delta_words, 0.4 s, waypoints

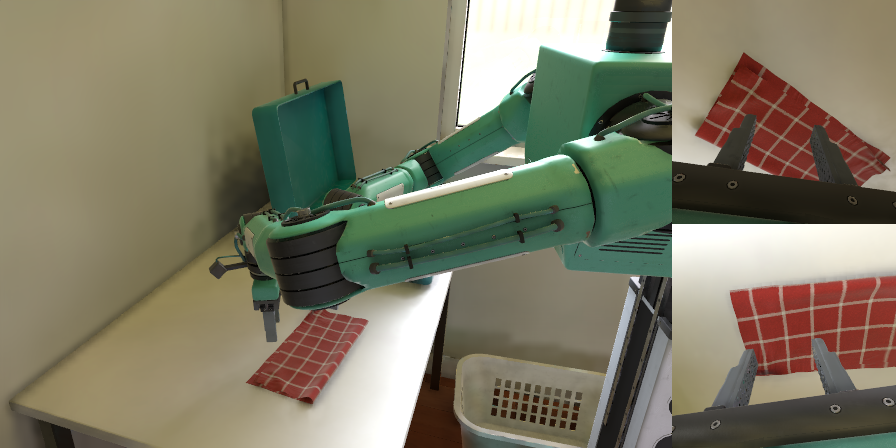R 9 590 970, -5 100 1, -32 0 -95, 55. L -123 592 859, 5 100 0, -3 0 100, 55. Base. Camera 1443, 0 40 92, 100 -1 0

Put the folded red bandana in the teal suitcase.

R right 1 down 2 near 7 tipaway 0 L right 3 down 2 away 5 cw 2
